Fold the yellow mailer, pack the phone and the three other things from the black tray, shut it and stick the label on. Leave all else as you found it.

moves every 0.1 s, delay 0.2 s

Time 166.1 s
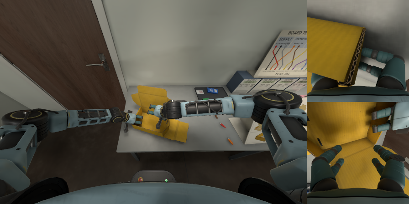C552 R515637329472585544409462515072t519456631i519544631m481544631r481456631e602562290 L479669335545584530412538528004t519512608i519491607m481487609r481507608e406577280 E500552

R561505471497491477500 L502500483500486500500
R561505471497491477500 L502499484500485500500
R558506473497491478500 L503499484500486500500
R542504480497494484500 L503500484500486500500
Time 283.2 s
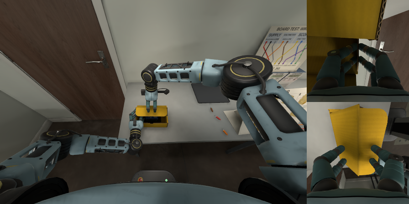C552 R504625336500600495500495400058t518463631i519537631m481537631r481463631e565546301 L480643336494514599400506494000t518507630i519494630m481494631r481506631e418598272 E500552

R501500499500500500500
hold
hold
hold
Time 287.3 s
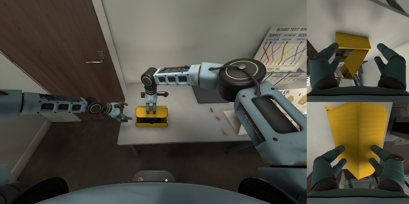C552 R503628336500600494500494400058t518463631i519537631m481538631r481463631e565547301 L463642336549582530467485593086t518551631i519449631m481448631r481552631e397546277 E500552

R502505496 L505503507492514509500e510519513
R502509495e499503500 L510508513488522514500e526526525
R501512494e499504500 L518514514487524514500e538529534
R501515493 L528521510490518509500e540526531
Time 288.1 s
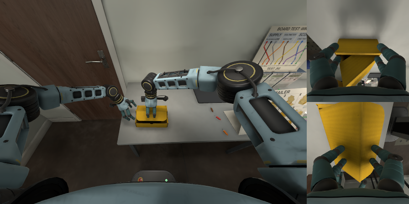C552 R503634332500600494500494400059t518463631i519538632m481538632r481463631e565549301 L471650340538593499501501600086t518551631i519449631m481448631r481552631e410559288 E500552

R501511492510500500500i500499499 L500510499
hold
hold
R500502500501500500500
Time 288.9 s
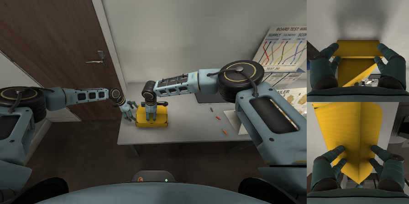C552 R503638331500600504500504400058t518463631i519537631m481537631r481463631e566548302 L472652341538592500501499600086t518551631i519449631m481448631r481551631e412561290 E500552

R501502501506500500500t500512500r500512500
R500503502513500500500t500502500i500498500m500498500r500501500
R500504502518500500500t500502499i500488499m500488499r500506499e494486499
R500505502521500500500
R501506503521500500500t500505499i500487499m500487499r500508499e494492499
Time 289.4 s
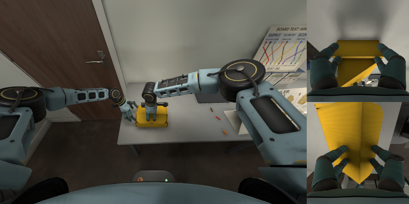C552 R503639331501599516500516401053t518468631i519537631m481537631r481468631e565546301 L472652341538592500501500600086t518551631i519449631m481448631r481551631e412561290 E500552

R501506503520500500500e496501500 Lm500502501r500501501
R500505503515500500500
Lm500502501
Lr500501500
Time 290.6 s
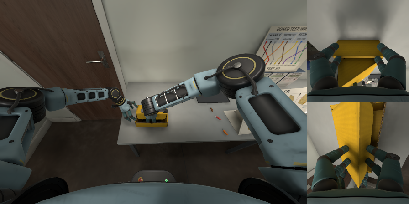C552 R503640332500592540500540408038t518473630i519526630m481527630r481473630e563544301 L472652341539592500501500600086t518551631i519449631m481449631r481552631e411561289 E500552

R502502501504500500500 Lr500499500
R503502501505500500500 Lm500500501
R502502501505500500500
Lm500499500
hold
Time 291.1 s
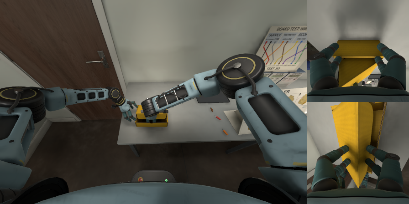C552 R504641332500590544500544410037t518473630i519526630m481526630r481473630e563544301 L472652341538592500501500600086t518551631i519449631m481450631r481552631e411561289 E500552

hold
hold
R502504500504500500500e502509501
R502508500507499500500e503515501
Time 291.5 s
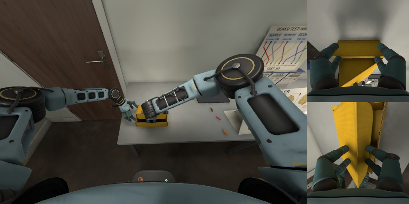C552 R504641332500589545500545411037t518473630i519526630m481526630r481473630e563544301 L472652341538592500501499600086t518551631i519449631m481449631r481552631e411561289 E500552

R502511499509499500500e501518502
R501511497509499500500i500499500
R501509496508500500500
R501510495506500500500
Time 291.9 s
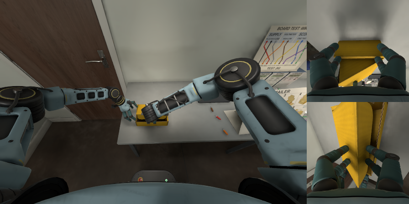C552 R504645332499585553501553415037t518473630i519526630m481526630r481473630e563549301 L472653341538592500501500600086t518551631i519449631m481449631r481552631e411561289 E500552

R501509495505500500500
R501509496505500500500e500515500
R501507497m500498500e502511500
hold
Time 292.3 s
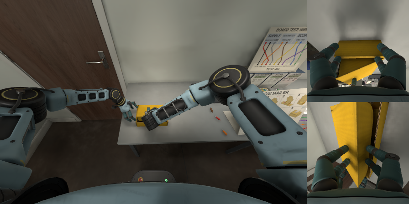C552 R504647331499582558501558418038t518472630i519526630m481526630r481472630e562552301 L472653341538592500501499600086t518551631i519449631m481449631r481552631e412561289 E500552

hold
Lr500499500
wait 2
R506498500494500500500t500501500i500499500m500499500r500502500
R510496500487500500500t500499500i500499500m500499500r500499500
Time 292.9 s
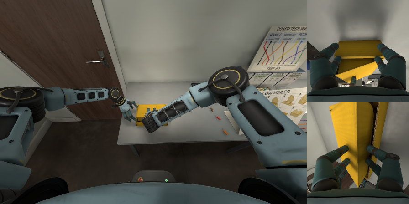C552 R504647331499581559501559419038t518472630i519526630m481527630r481472630e562553301 L472652341538592500501499600086t518551631i519449631m481449631r481552631e411560289 E500552

R510495499481501500500t500498500i500502500m500502500r500498500
R507496497478501500500t500496500i500504500m500504500r500496500
R503497495478500500500t500490500i500512500m500511500r500490500
R501498494479500500500t500489500r500489500
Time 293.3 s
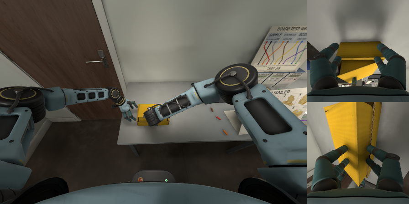C552 R506646330500590544501544410043t518469630i519528630m481529630r481469630e567550301 L472652341538592500501500600086t518551631i519449631m481449631r481551631e411560289 E500552

R501500494481500500500t500489501i500509501r500490501
R500502494483500501500t500493501r500493501
R500505494487500501500t500496501
R501508493490500500500
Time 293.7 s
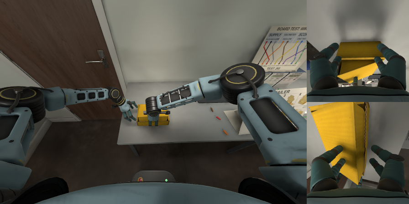C552 R506646328500598521501521402068t518456631i519539631m481539631r481456631e569550301 L472652341538592500501500600086t518551631i519449631m481449631r481551631e411560289 E500552

R501510493t500502500i500497500m500497500r500503500
R501510494t500510500i500487499m500488500r500514500
R501511495t500518499i500476496m500477497r500526497
R501510496t500522497i500472493m500473494r500533494
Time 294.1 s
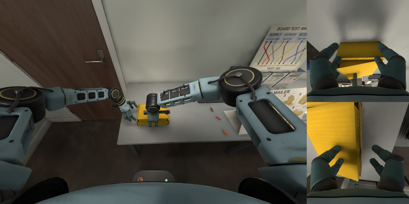C552 R506648326500599514501514401064t518456631i519537631m481536631r481457631e569553301 L472652341538592500501500600086t518551631i519449631m481449631r481551631e411560289 E500552

R501511497t500513498i500487497m500487497r500521496
R501510497t500490501i500519503m500519502r500486501
R501508498r500474503
Rt500484501i500522503r500471502
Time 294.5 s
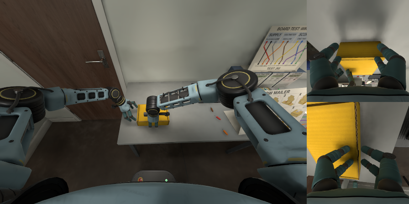C552 R506652325500599514501514401038t518469630i519524630m481524629r481476629e568556301 L472652341538592500501500600086t518551631i519449631m481449631r481551631e411560289 E500552

Rt500490500r500476500
Rt500493500r500482499
Rr500497500 L501500500
Rr500507500
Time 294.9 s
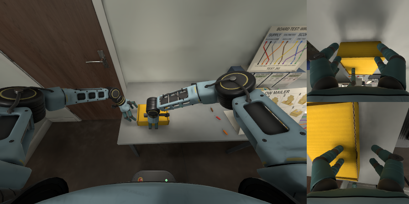C552 R506653325500599514501514401064t518459631i519539631m481539631r481451630e568556301 L472652341538592500501500600086t518551631i519449631m481449631r481551631e411560289 E500552

Rt500498500r500511501
hold
Rt500500501 E492497
Rr500504500 E470488
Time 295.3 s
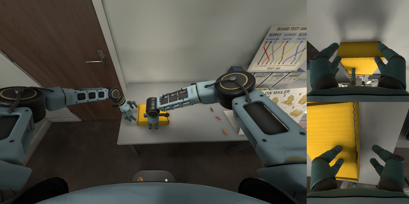C552 R506653325500599515501515401067t518456631i519540631m481539631r481457631e568556301 L472652341538592500501500600086t518551631i519449631m481449631r481551631e411561289 E500552

Rt500502500r500504500 E437474
Rt500502500r500505500 E403459
Rt501503500 E377448
Rt501504500r500504501 E364443
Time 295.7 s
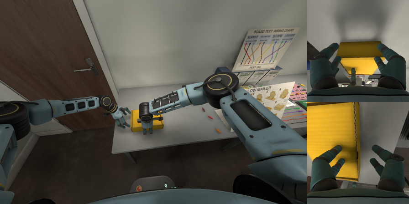C547 R487655322497599515521515403067t518457631i519540631m481539631r481458631e553558311 L450654331538592508481500598086t518551631i519449631m481449631r481551631e401562268 E489547

Rr500504501 E368444
Rt500504500r500504501 E386452
Rt500504500 E418465
Rr500505500
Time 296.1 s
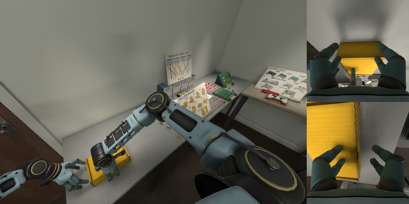C534 R440660295490599511568515428065t519459631i519540631m481539631r481459631e502563320 L404660283528592526432500574086t518551631i519449631m481449631r481551631e396568204 E457534

hold
Rt499503500
Rr500505500
hold
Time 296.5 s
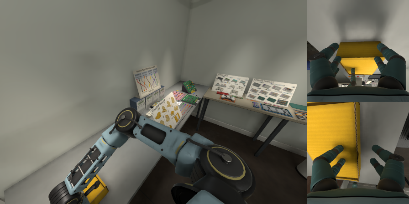C530 R430662283488599509579515440063t519460631i519540631m481539631r481459631e487565318 L396661265523592530421500562086t518551631i519449631m481449631r481551631e401570186 E448530

hold
Rr500505500
R502496499t500506500i500495500m500495500r500507500e500497500 L501493500t500489500i500511500m500510500r500489500
R503484499t500505500r500506500e502489503 L502481499500500501500t500487500i500512500m500512500r500488500
R506472501499500499500t500505500i500495500m500495500e505481508 L506468498500498505500t500488500i500512500m500512500r500488500
R512465505499500499500t500505500i500495500m500495500r500505500 L512461497501494511500t500488500i500512500m500511500r500488500
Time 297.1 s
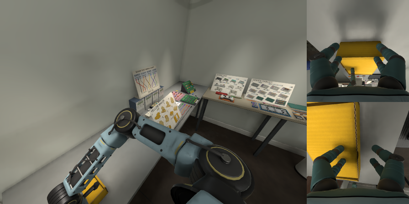C530 R430661283489599509579514440057t518464631i519537631m481537631r481464631e487564318 L396660265523592530421499562071t518543631i519455631m481455631r481545631e401568185 E448530

R522464513498500498500t500505500i500495500m500495500r500505500 L520461496502490520500t500488500i500512500m500512500r500488500e499462485
R534467523498500497500t500505500i500495500m500495500r500505500 L527464496504486528500t500488500i500512500m500512500r500488500e500473485
R543470531497500496500t500505500i500495500m500495500r500505500 L532466498505484534500t500490500i500512500m500512500r500488500e501485497
R549472536497500495500t500505500i500495500m500495500r500505500 L532467500507481537500t500495500i500505500m500505500r500495500e501494513
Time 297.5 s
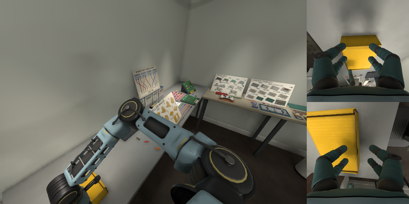C530 R438648288490599507579512440045t518470631i519531631m481531631r481469631e493556324 L402646263496594533417479552041t518528631i519470631m481470631r481530631e400557180 E448530

R551474537496500495500t500505500i500495500m500495500r500505500 L532468502508480539500t500496500i500505500m500506500r500495500e502498536
R551475538496501495500t500505500i500495500m500495500r500505500 L531470502508480540500t500497499i500504499m500504499r500496499
R551475538497501495500t500505500i500495500m500495500r500505500e559485522 L531471502508480540500t500493498i500511497m500511497r500490497
R551475537497500495500t500505500i500495500m500495500r500505500 L531471501507480540500t500499499i500503499m500503499r500497499e524512586
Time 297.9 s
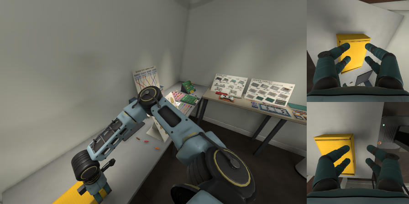C530 R452640299494600503580506440035t518476631i519527631m481526631r481474631e511549335 L410636263454582534424444534030t518523631i519476631m481476631r481525631e400555187 E448530

R544478531497500495500t500505500i500495500m500495500r500505500e555496513 L528475500506483534500t500502501i500499501m500500501r500500501e529512576
R529486519t500505500i500495500m500495500r500505500e535502507 L519483499504489522500
Rt500505500i500495500m500495500r500505500e515504503 Lt500502501r500502501
Rt500505500i500495500m500495500r500505500 L502499498500498504500i500499500m500499500
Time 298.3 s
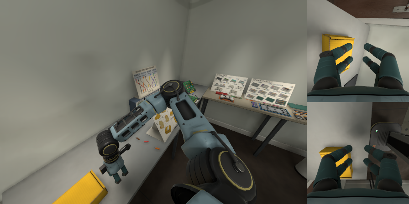C530 R467633310499600499579501439022t518482631i519520631m481520631r481480631e529547340 L418627263420554526448416515028t518523631i519478631m481478631r481522631e406558211 E448530

Rt500505500i500495500m500496500r500505500
Rt500505500i500495500m500495500r500505500
Rt500504500i500495500m500496500r500505500
Ri500495500m500495500r500505500
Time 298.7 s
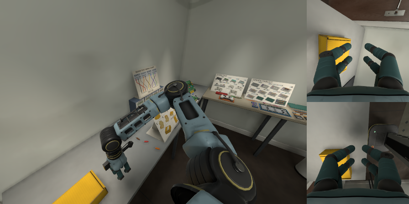C530 R467632310500600500579500439012t518488631i519516631m481516631r481485631e531547341 L418627264419553525449415515029t518523631i519478631m481478631r481522631e409559214 E448530

Rt501500500i500498500m500498500r500502500
Rt500507497i500489496m500490496r500511496
Rt500502499i500497499m500498499r500503499 B500497500
Rt500507497i500490496m500490496r500510496 B500494500
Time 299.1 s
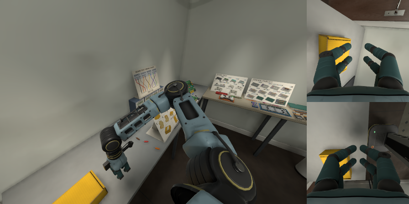C530 R467632310500600500579500439004t519491631i519511631m481511630r481490631e531547340 L418627263419553525449415515029t518523631i519478631m481478631r481522631e408559214 E448530

Rt500497502i500502502m500502502r500497502 B500490499
B500486499
L501499500 B500481499
B500478499
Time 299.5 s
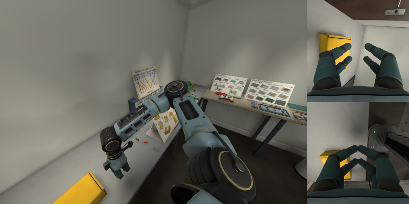C530 R467632310500600500579500439001t519492631i519508631m481509630r481492630e531547341 L418627264419553525449415515029t518523631i519478631m481478631r481522631e409559214 E448530

Rr500499500 B500475498
B499471498
B499467498
B500464498
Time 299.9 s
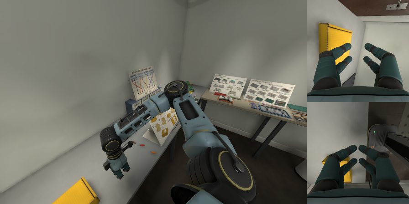C530 R467632310500600500579500439003t519490631i519509631m481510631r481490631e531547341 L418627264419553525449415515029t518523631i519478631m481478631r481522631e409559214 E448530

R502500500 B500461497
B499457497
B499454497
B500451497
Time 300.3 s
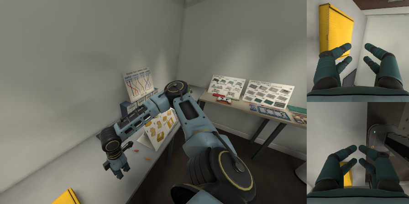C530 R467632310500600500579500439003t519490631i519509631m481510631r481490631e531547341 L418627264419553525449415515029t518523631i519478631m481478631r481522631e409559214 E448530

B500448496
B499445496
B499443496
B499441496
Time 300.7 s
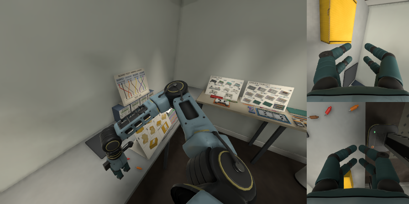C530 R467632310500600500579500439003t519490631i519509631m481510631r481490631e531547341 L418627264419553525449415515029t518523631i519478631m481478631r481522631e408559214 E448530

B499439496
B499436496
B500434496
B500433495
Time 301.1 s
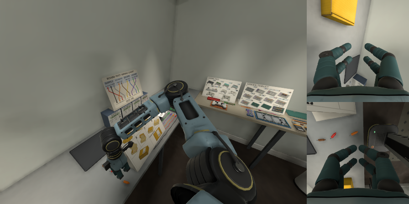C530 R467632310500600500579500439003t519490631i519509631m481510631r481490631e529547338 L418627264419553525449415515029t518523631i519478631m481478631r481522631e406559211 E448530

B499432495
B499430495
B499428496
B499428495
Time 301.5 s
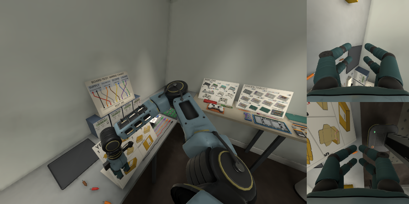C530 R467633310500600500579500439003t519490631i519509631m481510631r481490631e531547341 L418627263419553525449415515029t518523631i519478631m481478631r481522631e408559214 E448530

B499427495
B499427495
B499426496
B499426495
